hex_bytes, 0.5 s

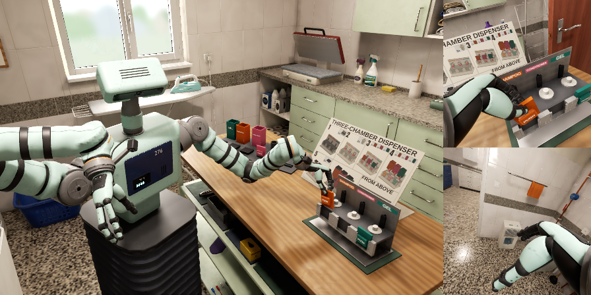R -213 421 533, 46 88 -12, -6 -11 -99, 81, tips 13 -10 103, 18 89 104, 3 90 105. L 343 606 914, 24 86 -46, -88 0 -47, 3, tips 13 -31 105, 17 -46 105, 4 -46 105. Base. Camera 760, -1 43 90, 100 3 0

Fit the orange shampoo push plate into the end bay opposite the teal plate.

8008078048008008000008008008008008008008008008007DF7EE8547CF812827FFF800800800800800800800800800800800800
